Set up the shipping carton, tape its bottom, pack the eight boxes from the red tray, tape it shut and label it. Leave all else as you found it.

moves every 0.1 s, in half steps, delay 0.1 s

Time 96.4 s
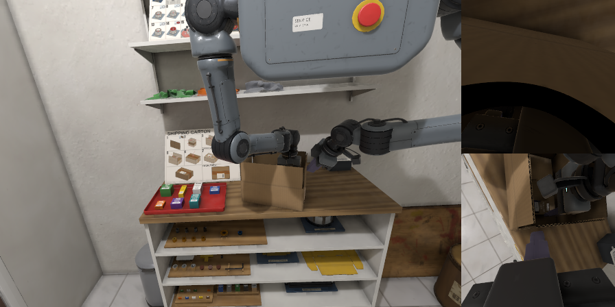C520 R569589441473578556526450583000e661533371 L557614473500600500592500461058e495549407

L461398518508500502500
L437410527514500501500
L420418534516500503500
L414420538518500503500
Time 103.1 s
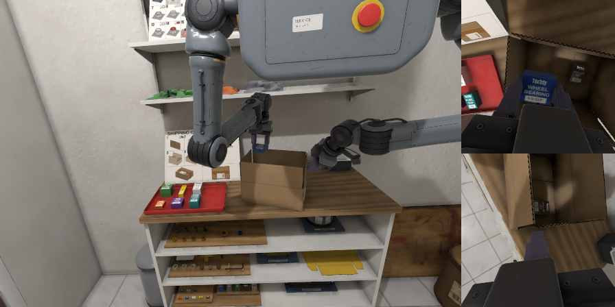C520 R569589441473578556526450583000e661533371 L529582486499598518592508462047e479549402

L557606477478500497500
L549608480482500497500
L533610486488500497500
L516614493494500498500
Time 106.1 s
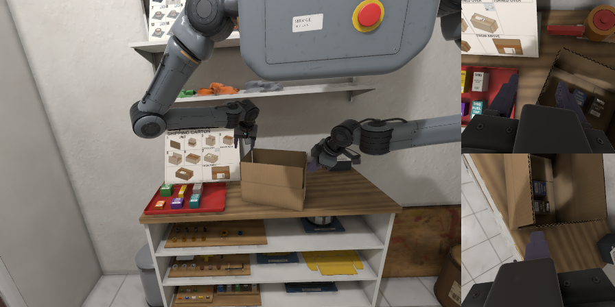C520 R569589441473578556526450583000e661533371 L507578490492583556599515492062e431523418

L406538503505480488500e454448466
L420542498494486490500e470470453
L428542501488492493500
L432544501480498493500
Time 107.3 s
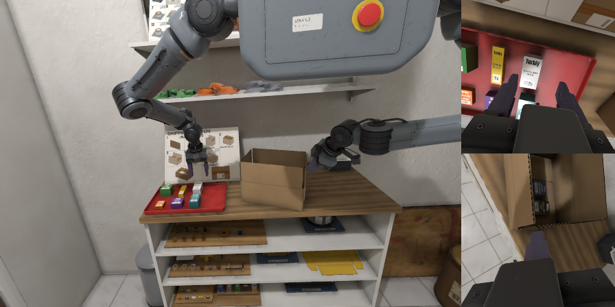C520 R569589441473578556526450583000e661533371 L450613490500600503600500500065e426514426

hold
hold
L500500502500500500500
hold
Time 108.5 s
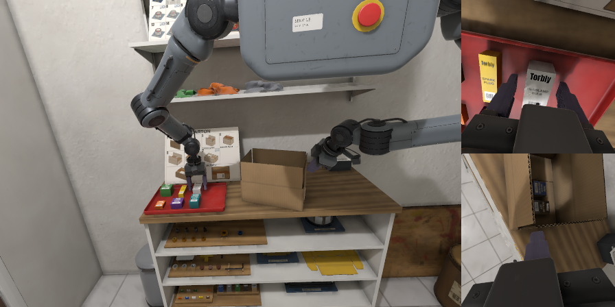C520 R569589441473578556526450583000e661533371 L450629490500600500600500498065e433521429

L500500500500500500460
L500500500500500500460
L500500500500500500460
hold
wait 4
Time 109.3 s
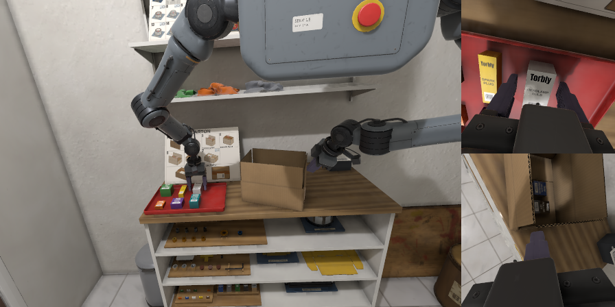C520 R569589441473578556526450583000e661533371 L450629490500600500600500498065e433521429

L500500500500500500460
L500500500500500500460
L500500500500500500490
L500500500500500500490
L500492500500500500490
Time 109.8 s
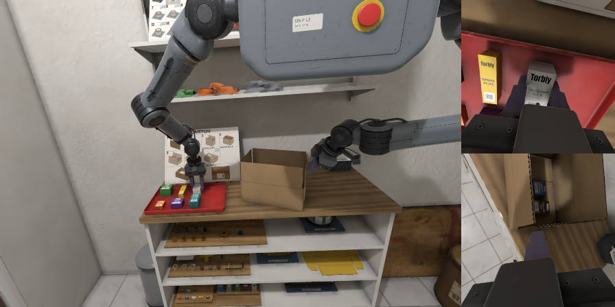C520 R569589441473578556526450583000e661533371 L450629490500600500600500498036e433521429

L500454500
L498420500
L496438500
L500478500
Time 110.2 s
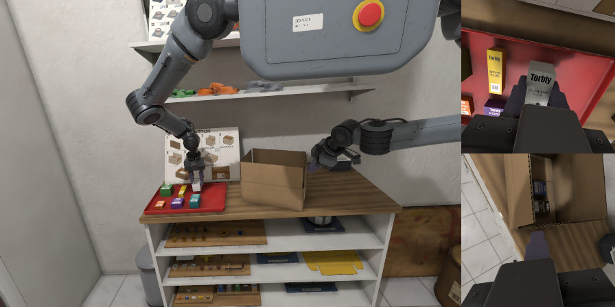C520 R569589441473578556526450583000e661533371 L450620490500600500600500498036e429517427

hold
hold
hold
hold
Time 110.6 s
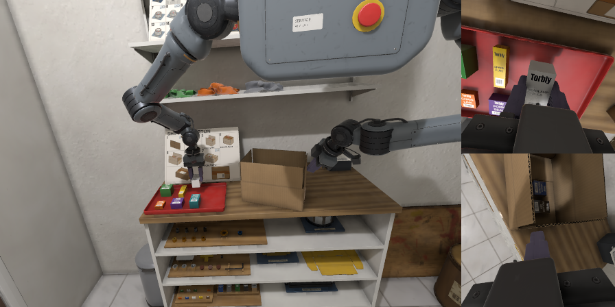C520 R569589441473578556526450583000e661533371 L450617490500600500600500498036e428516427

hold
L530470501518480495500
L558440503536460490500
L568430501539452488500
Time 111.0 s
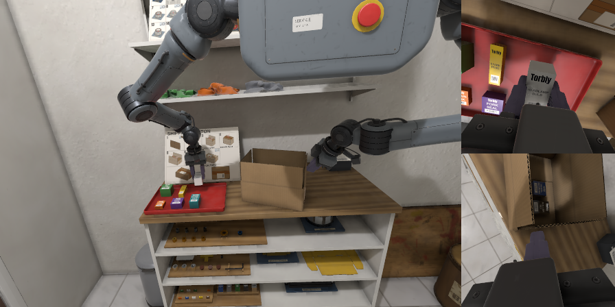C520 R569589441473578556526450583000e661533371 L454613490502600509600497508036e426515424

L570428505541452486500
L570426505543452486500
L568428501541452488500e487490443
L566432501535456488500
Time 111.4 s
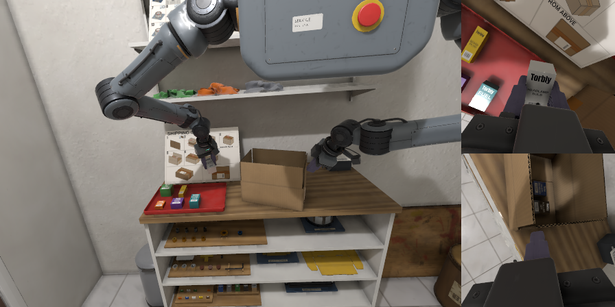C520 R569589441473578556526450583000e661533371 L469597491502592540589480540036e419509409

L564434503533460488500
L560442501528462491500
L554454497518470493500
L552462502512476493500e515520529
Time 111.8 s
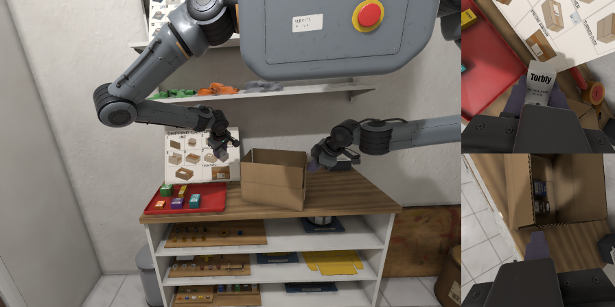C520 R569589441473578556526450583000e661533371 L483583490494581558572463559036e420513401

L550464502510478492500e511512562
L550470500504480492500e516514573
L550474500500482494500e524516581
L552476500498484494500e523500595
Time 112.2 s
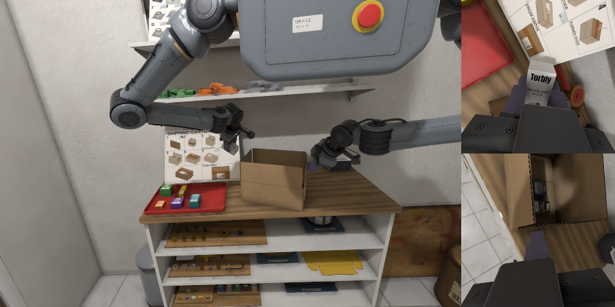C520 R569589441473578556526450583000e661533371 L495576490490579561559456567036e424517411

L564476499492486492500e536514578
L588472498481484489500
L607486487473484485500
L599504485469488485500
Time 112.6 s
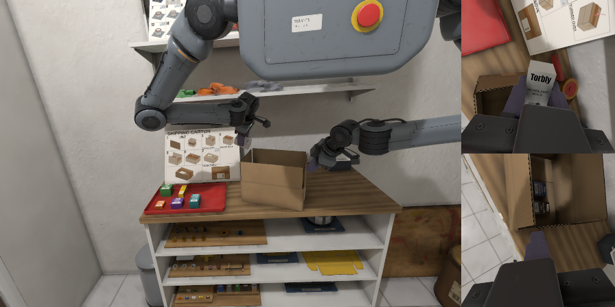C520 R569589441473578556526450583000e661533371 L511571489489585551548459578036e434523426

L571534481465492486500
L544572466463494488500
L522602457464496492500
L508616456462498494500
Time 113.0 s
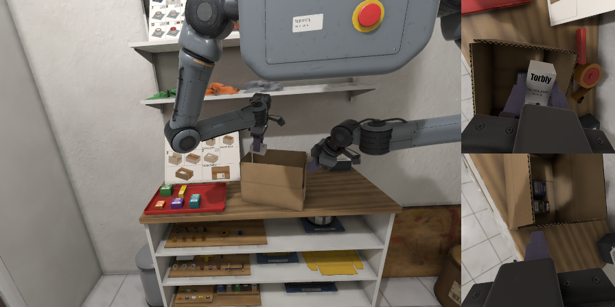C520 R569589441473578556526450583000e661533371 L525581483495597526540478589036e458541419

L502622458466500494500
L500624466474500493500
L497622478484500497500
L498618490494500500500
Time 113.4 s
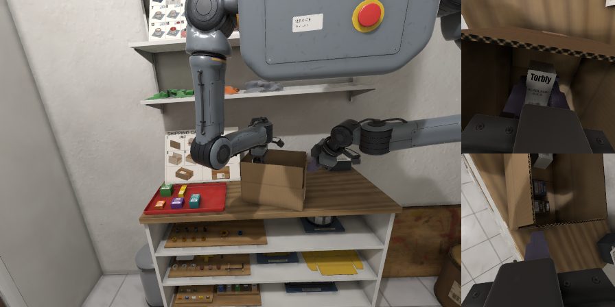C520 R569589441473578556526450583000e661533371 L526609475500600501539499592036e482549399

L498598498
L500564502
L498532504502500500516
L498512506
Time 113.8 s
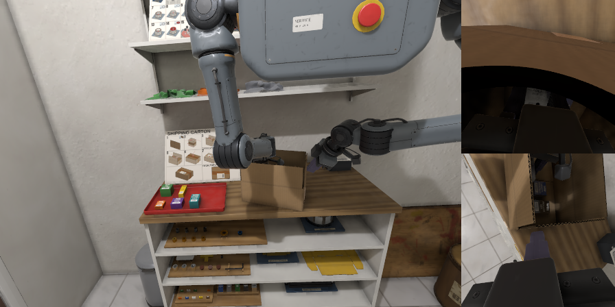C520 R569589441473578556526450583000e661533371 L526627473500600499539501592036e498549394

hold
hold
hold
hold
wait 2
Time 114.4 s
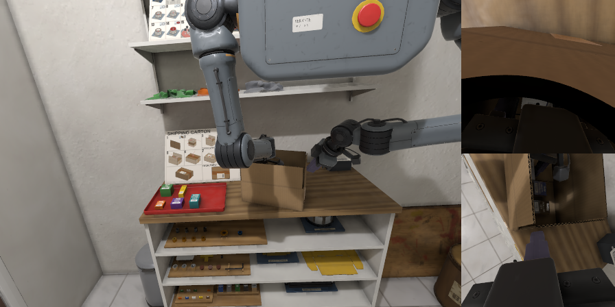C520 R569589441473578556526450583000e661533371 L526628474500600500539500592052e499548394

L498446502
L498392504502500502500
L496376508506500502500
L499378516514500503500
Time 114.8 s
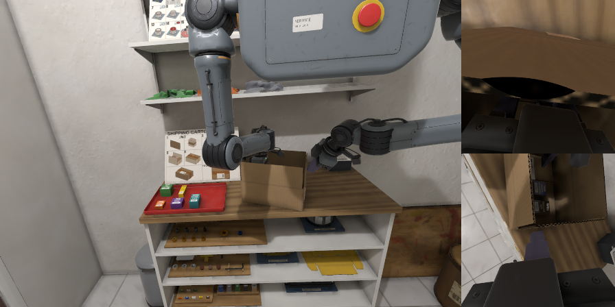C520 R569589441473578556526450583000e661533371 L525613475500600502539499592052e491549396

L502380532526502505500
L496384546536502508500e386468588
L486394549541502510500
L472412545541502510500
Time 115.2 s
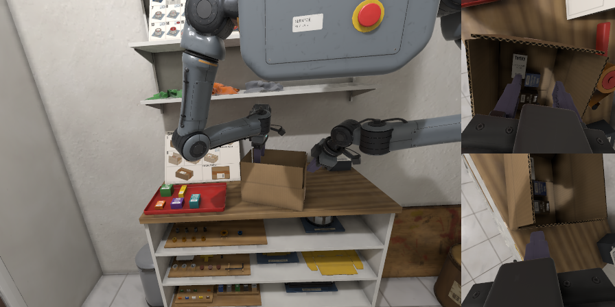C520 R569589441473578556526450583000e661533371 L525587483495597524540480589052e466545411

L447444533539506510500
L423476522535510512500
L402504511529514515500
L392520507527514515500
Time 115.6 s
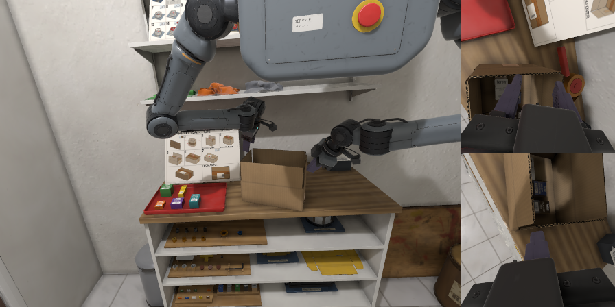C520 R569589441473578556526450583000e661533371 L512577489489585551548460578052e442530426

L402526501519516511500e427446437
L414524502510516510500e444460415
L422524500504516510504e451454432
L420526504500520508500e448436458
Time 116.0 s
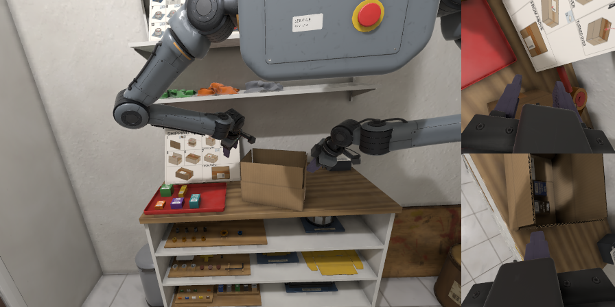C520 R569589441473578556526450583000e661533371 L491583490489578562560456567052e425517414

L416530504494524508500
L410534500486528509505
L398542501478534509500
L386546501470538509505
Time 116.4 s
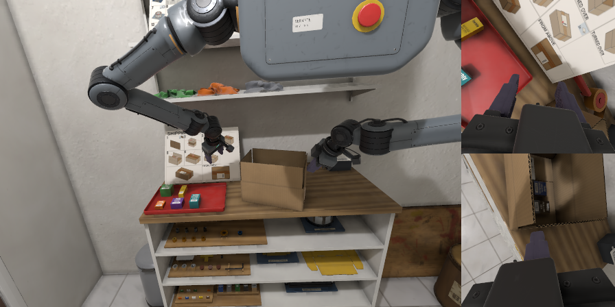C520 R569589441473578556526450583000e661533371 L472590491496581559575464555061e414502410

L384546500464540510500
L386546499464540510504
L386546499464540510500
L386546497465540512504
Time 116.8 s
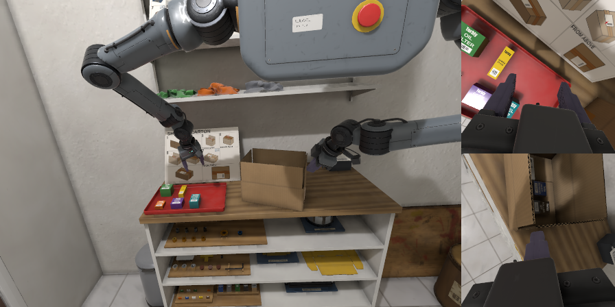C520 R569589441473578556526450583000e661533371 L446600491503593537591482536070e410487417

L386546497465540512500
L390546497466538510504
L396542497468536510500
L406536497470534509500
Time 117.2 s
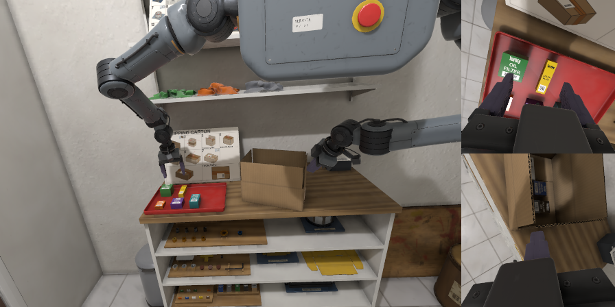C520 R569589441473578556526450583000e661533371 L421610491503599511599496510078e414496422

L444522499482522507500
L482508501
L498504498498502502500
hold
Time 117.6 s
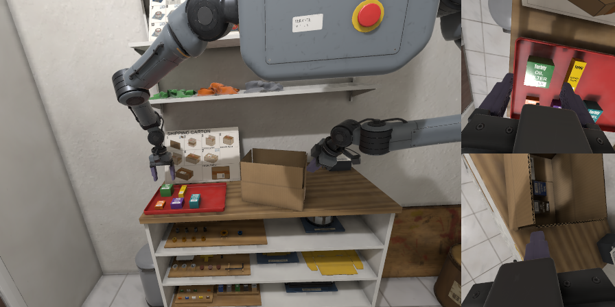C520 R569589441473578556526450583000e661533371 L411614491500600500600500497078e420503431

hold
L502532500
L502562498
L506568498
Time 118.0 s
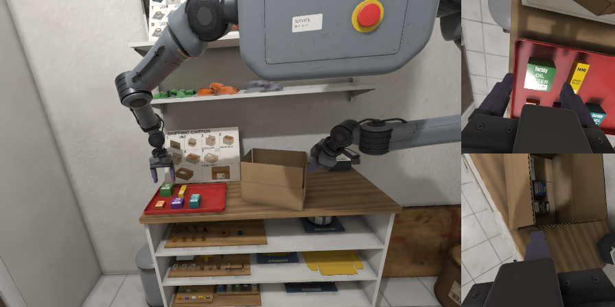C520 R568589441473578556526450583000e661533371 L411619491500600500600500497078e422505432

L502552500
L498528502
hold
L500500500
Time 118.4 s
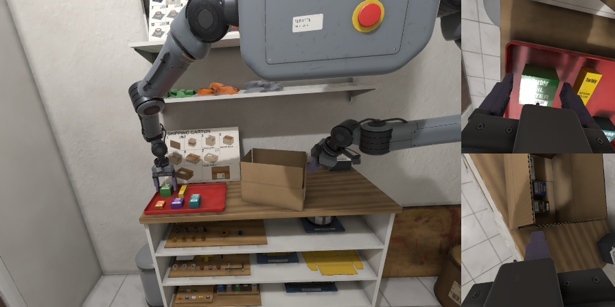C520 R569589441473578556526450583000e661533371 L411628491500600500600500497078e429512436

L500500500500500502460
L500500500500500500460
L500500500500500500460
hold
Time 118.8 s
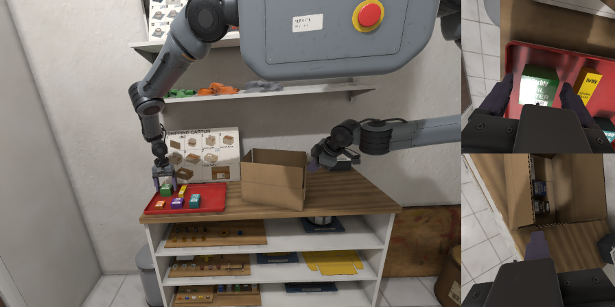C520 R569589441473578556526450583000e661533371 L411628491500600500600500497072e429512436

L500500500500500500460
L500500500500500500460
L502492500500500500490
L500454500500500500490
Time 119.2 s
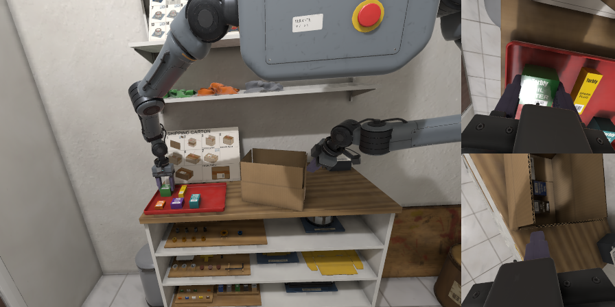C520 R569589441473578556526450583000e661533371 L411628491500600500600500497051e429512436

L498420500500500500490
L496436500
hold
L504500500
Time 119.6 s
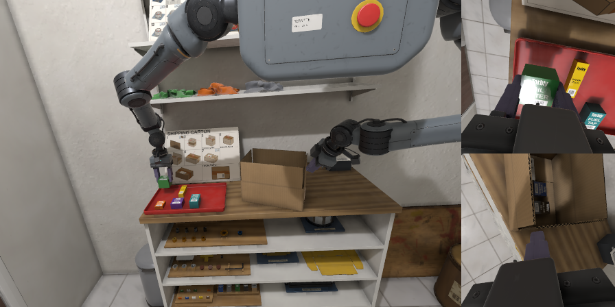C520 R568589441473578556526450583000e661533371 L411616491499600500600501497051e421504431

hold
hold
hold
hold
L534482500510498502500e475472473
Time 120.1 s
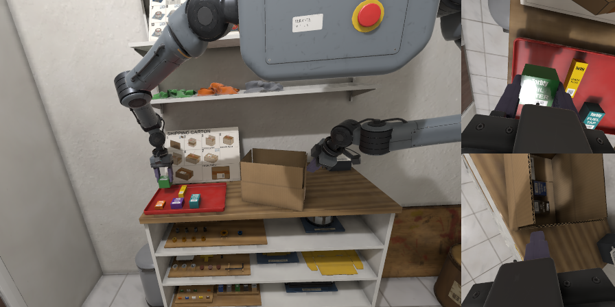C520 R569589441473578556526450583000e661533371 L411616491500600500600500497051e421504431

L568464503522494503500
L588454500526494503500
L602448501530494501500
L612442503532492500500
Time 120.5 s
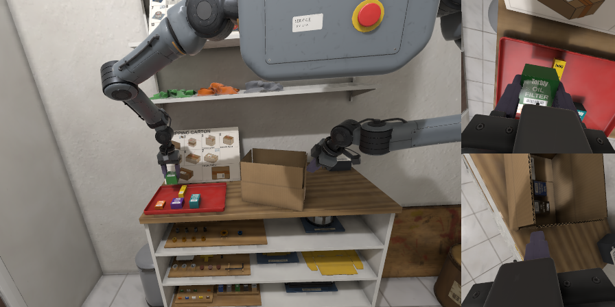C520 R569589441473578556526450583000e661533371 L423610491497599513600503501051e414496423

L616440498534492500500
L614440501534492502500
L614440501534492502500
L614440501534492502500
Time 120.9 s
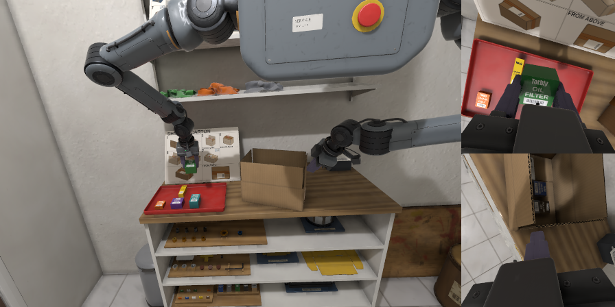C520 R569589441473578556526450583000e661533371 L448596491494593537600503508051e410486420

L614440501532494502500
L612442501528496505500
L604448499520502507500
L598456499512506507500
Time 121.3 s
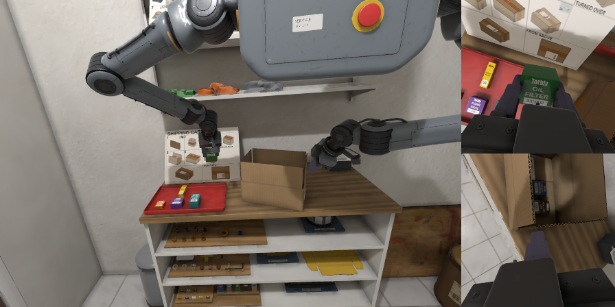C520 R569589441473578556526450583000e661533371 L473583491490581558599503513051e412495416

L602458501502514510500
L612460501493522512500
L604466501487526513500
L584476498483526513500e592616460
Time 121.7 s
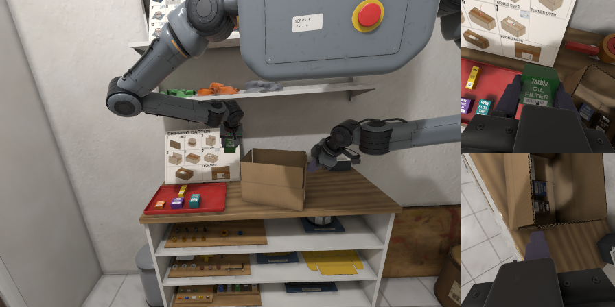C520 R569589441473578556526450583000e661533371 L496573490490579560599510503051e422512419

L572484495481524513500e599600471
L576490498477526513500e614588489
L580502502469530516500e636584495
L578536494462526510500
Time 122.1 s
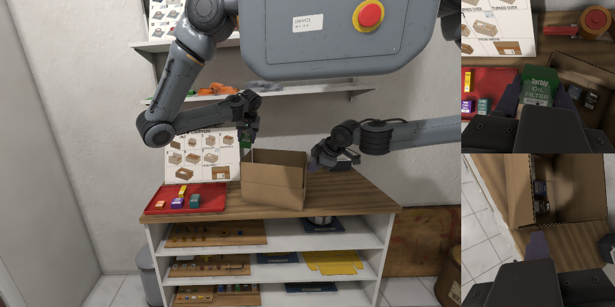C520 R569589441473578556526450583000e661533371 L514569489493587549597519482051e444535412

L558570495462518502500
L534600494462510496500
L522618493462502494500
L516626493466500494500
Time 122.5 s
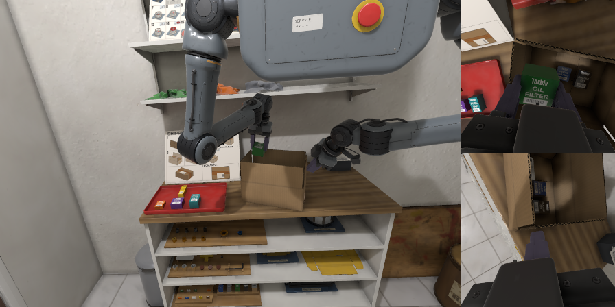C520 R569589441473578556526450583000e661533371 L527584488496597523592512463051e474548406

L512624495472500493500
L506622496482500497500
L502618500
L496596500500500500500
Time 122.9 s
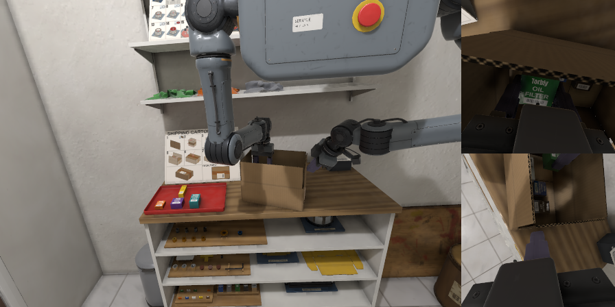C520 R569589441473578556526450583000e661533371 L530611487500600500592500461051e492549405

L496564500
L498534502502498500515
hold
hold
